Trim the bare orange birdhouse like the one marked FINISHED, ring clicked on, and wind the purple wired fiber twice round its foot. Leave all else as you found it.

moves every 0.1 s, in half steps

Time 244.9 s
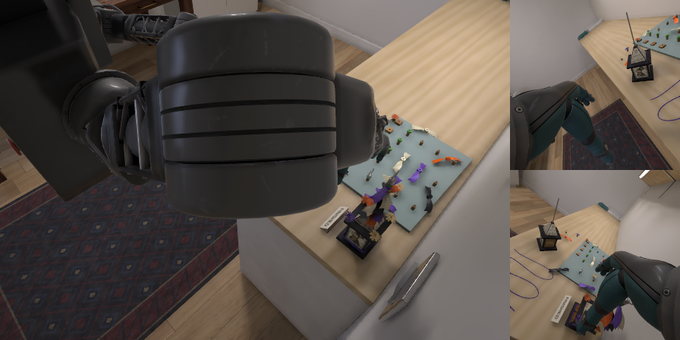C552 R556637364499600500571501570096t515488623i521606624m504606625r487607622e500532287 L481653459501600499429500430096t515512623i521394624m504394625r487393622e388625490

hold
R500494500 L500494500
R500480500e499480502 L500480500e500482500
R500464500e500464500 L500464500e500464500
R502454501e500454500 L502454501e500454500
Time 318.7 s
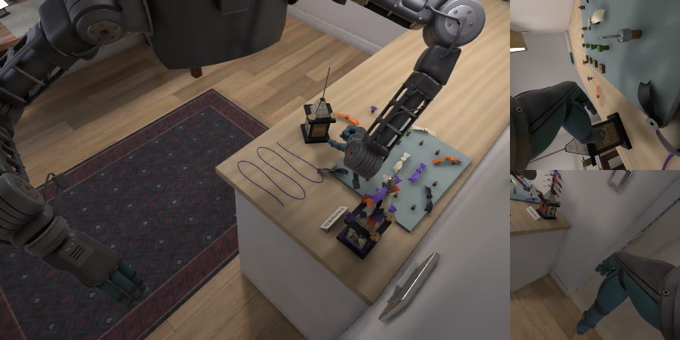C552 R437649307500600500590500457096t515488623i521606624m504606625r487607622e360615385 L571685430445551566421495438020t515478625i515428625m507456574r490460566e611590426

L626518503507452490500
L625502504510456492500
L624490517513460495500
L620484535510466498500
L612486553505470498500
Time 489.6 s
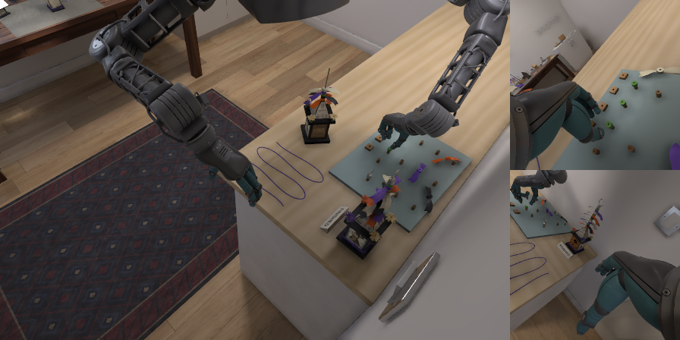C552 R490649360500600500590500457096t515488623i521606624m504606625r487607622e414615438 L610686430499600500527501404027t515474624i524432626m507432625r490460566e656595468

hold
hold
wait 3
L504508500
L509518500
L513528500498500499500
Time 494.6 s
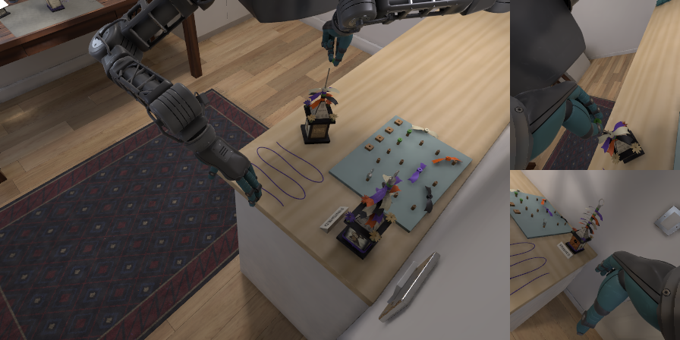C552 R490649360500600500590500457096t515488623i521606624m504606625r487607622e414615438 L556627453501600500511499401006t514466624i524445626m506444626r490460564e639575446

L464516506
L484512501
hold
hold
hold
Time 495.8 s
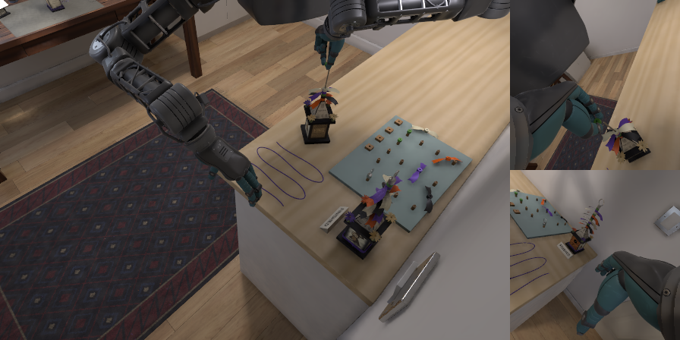C552 R491649360500600500590500457096t515488623i521606624m504606625r487607622e414615438 L554630453500600500510500401006t515466624i524445626m506444626r490460564e638577445

L512508499
L504510502
L498510504
L498508504
L500506500
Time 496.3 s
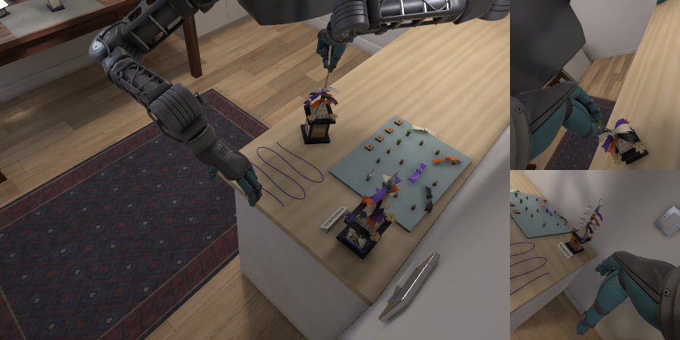C552 R490649360500600500590500457096t515488623i521606624m504606625r487607622e414615438 L555633453500600501510501401006t514466624i524445626m506444626r490460564e639579446

hold
hold
hold
L500506500
L500512500
L500528500501500498500
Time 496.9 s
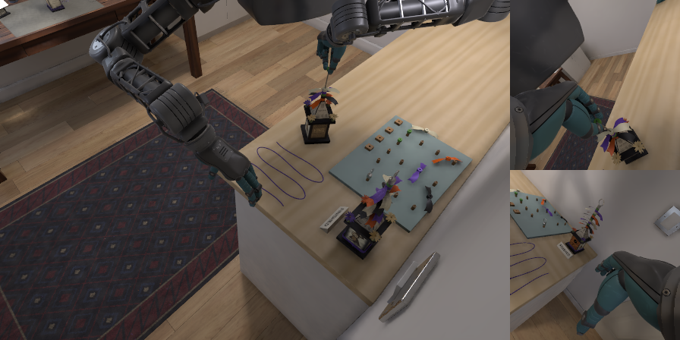C552 R490649360500600500590500457096t515488623i521606624m504606625r487607622e414615438 L555634453500600501510501401006t514466624i524445626m506444626r490460564e639580446

L498544499
L498556499e492524499
L500558500e496522500
L502546501e497516501
L502530501
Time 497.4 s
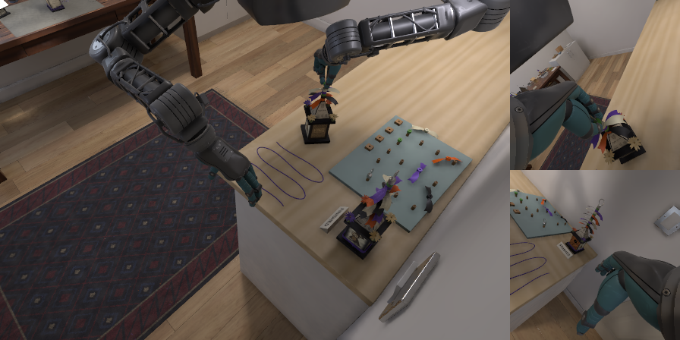C552 R490649360500600500590500457096t515488623i521606624m504606625r487607622e414615438 L555648453501600502510502401006t514466624i524445626m506444626r490460564e637585446

L500514500
hold
hold
hold
Lt500499500i500501500m500501500
Lt500501500i500501500m500501500
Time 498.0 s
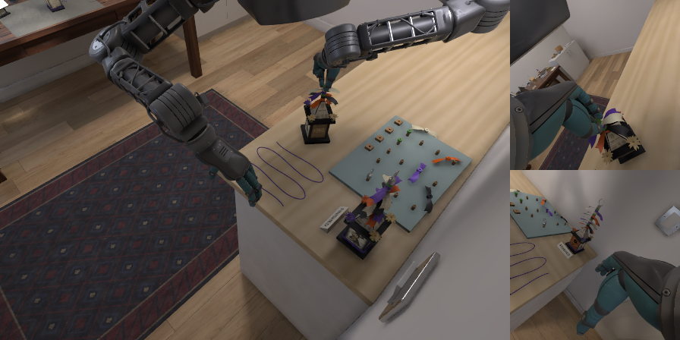C552 R490649360500600500590500457096t515488623i521606624m504606625r487607622e414615438 L555649453501600501510501401007t514467624i524445626m506444626r490460564e637586446

Lt500502500i500498500m500498500
Lt500504500i500495500m500495500
Lt500510500i501483500m500487500r500500501
Lt500508500i499487499
Lt501503500i499492499r500500502
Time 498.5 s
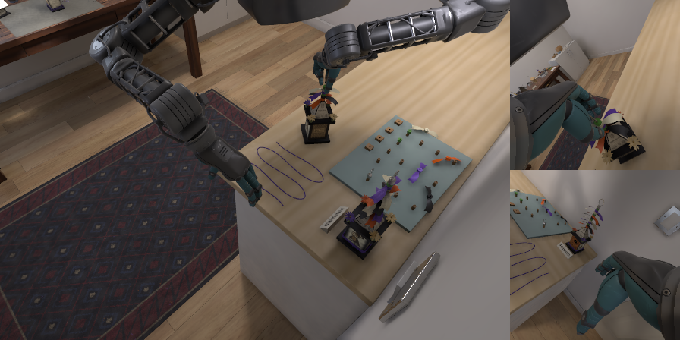C552 R490649360500600500590500457096t515488623i521606624m504606625r487607622e414615438 L555649453501600501510501401028t514476625i524432626m506433626r490460565e637586446

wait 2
Lm500500499
L500498500
L500494500
L500480500
L500462500
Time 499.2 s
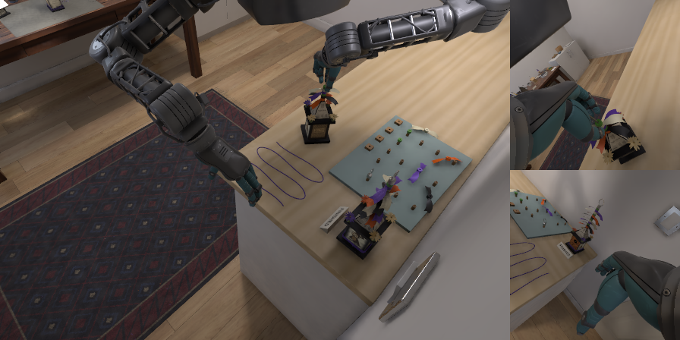C552 R490649360500600500590500457096t515488623i521606624m504606625r487607622e414615438 L555647453501600502510501401027t515474624i524432625m506432625r490460566e637585446

L501442498
L501426498e507462499
L504420495500492500500e514456504
Re500500500 L509426491497482497500
L515444482494466493500
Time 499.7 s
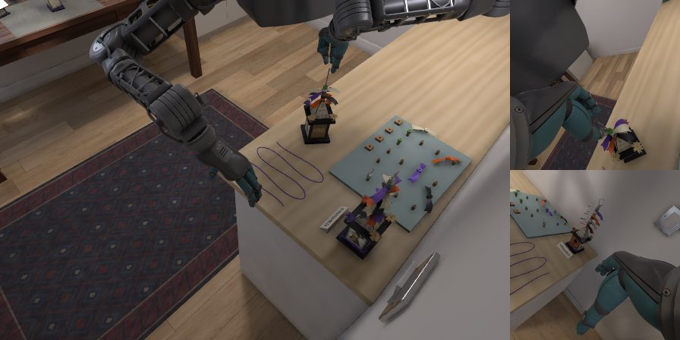C552 R490649360500600500590500457096t515488623i521606624m504606625r487607622e414616438 L556629452502600500516500401027t515474624i524432625m506432625r490460566e640576447

L521464474493450492500
L527482469491438491500
L531490466490432489500
L533498462492430488500
L535504461494428489500e540482547
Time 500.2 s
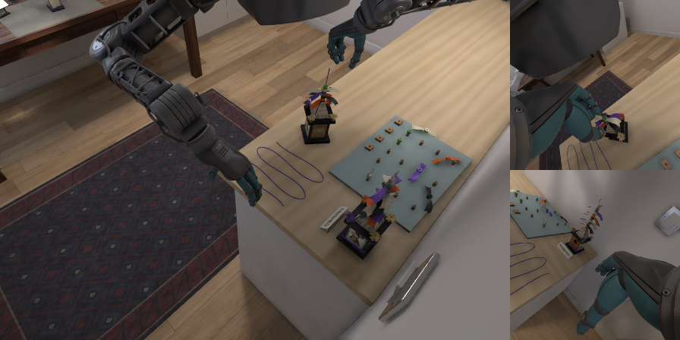C552 R490649360500600500590500457096t515488623i521606624m504606625r487607622e414615438 L564624443512599497566490426027t515474624i524432625m506432625r490460566e652570457

L537510462494428489500e538480548
L539516463494428489500e537482550
L540526461494428489500
L541532459493428490500
L543538458495428491500
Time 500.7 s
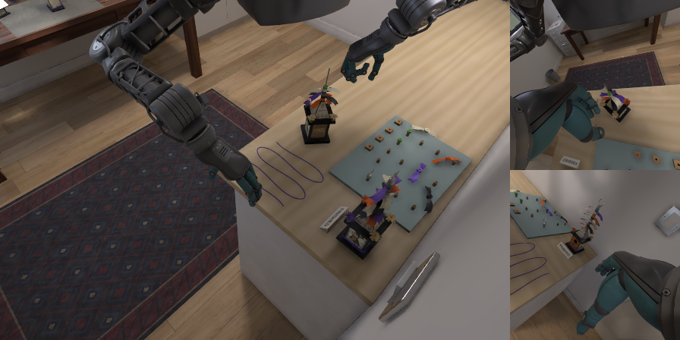C552 R490649360500600500590500457096t515488623i521606624m504606625r487607622e414616438 L574629433522597505596479483027t515474624i524432625m506432625r490460566e661566470

L546542457495428491500e521498536
L548544458495428491500e516496532
L548546458496426494500e514502528
L550548459495426496500e511508525
L550546457495428496500
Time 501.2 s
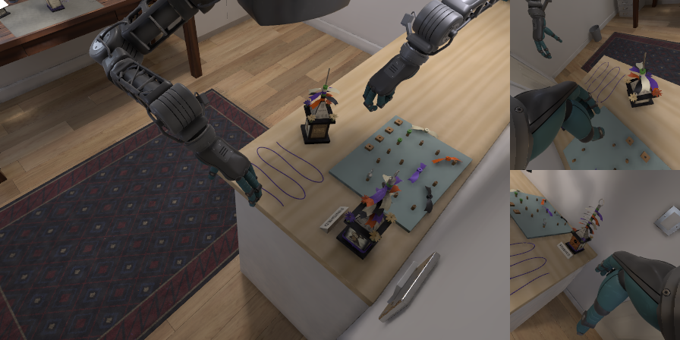C552 R490649360500600500590500457096t515488623i521606624m504606625r487607622e414616438 L587641422520596518584474547027t515474624i524432625m506432625r490460566e666567478

L552544458497428497500
L552546458497426497500
L553546460496426498500
L553546460496426498500
L554546463496426500500e502520501
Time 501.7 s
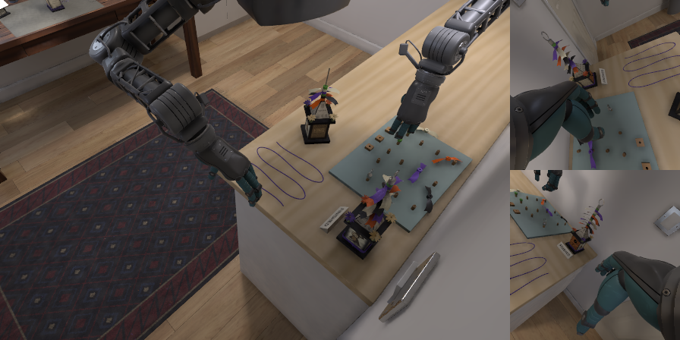C552 R490649360500600500590500457096t515488623i521606624m504606625r487607622e414616438 L601653411506596526535473590027t515474624i524432625m506432625r490460566e667572481

L554548463494428499500
L553548465493428501500
L553548465492426503500
L553548465490426502500
L551550466488428501500e493532490
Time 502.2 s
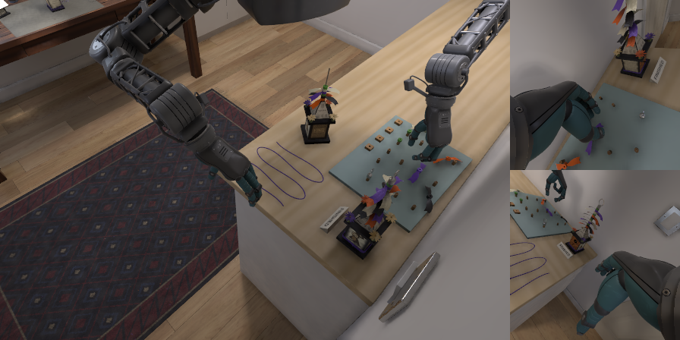C552 R490649360500600500590500457096t515488623i521606624m504606625r487607622e414615438 L615666402489597519471478593027t515474624i524432625m506432625r490460566e667581481

L551550466486428502500
L551548466486428502500
L549548470486428502500
L547548473484430501500e483540484
L543546478484438501500e483534484
